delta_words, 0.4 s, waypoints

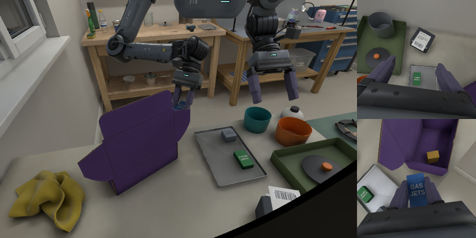R 4 381 573, -27 80 -53, -89 0 45, 38. L 257 270 450, 11 70 -70, -99 0 -16, 94. Camera 533, -1 60 80, 100 1 0

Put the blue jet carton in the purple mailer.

R left 118 down 13 near 94 cw 11 close 10 L right 0
